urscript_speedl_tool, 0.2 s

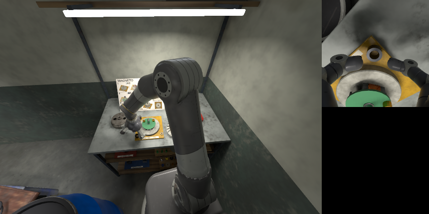R -180 702 424, -2 100 1, -77 -2 64, 41, tips 0 -33 158, 30 124 157, 0 31 160, -30 122 159. Camera 752, 0 70 71, 100 0 0

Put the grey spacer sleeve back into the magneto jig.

speedl(in_tool([0.000, -0.002, 0.099, 0.00, 0.00, 0.00]), a=5)
rq_move(186)
set_thumb([0.000, 0.000, 0.000])
set_index([0.000, 0.000, 0.000])
set_middle([0.000, 0.000, 0.000])
set_ring([0.000, 0.000, 0.000])
